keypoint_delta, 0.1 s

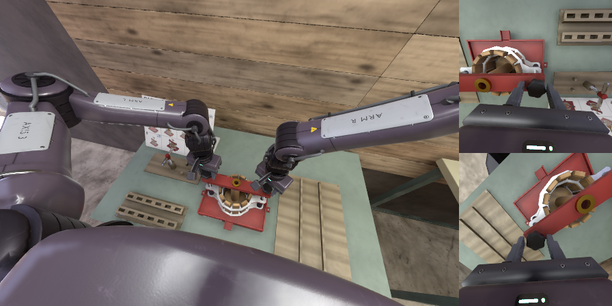R 141 570 246, 0 100 1, -69 -1 72, 46. L -87 570 304, 0 100 0, -94 0 34, 46. Base. Camera 798, 0 82 58, 100 0 0

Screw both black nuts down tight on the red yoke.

R499500500472500528530501473 L499501500539499488463499513 B500500500
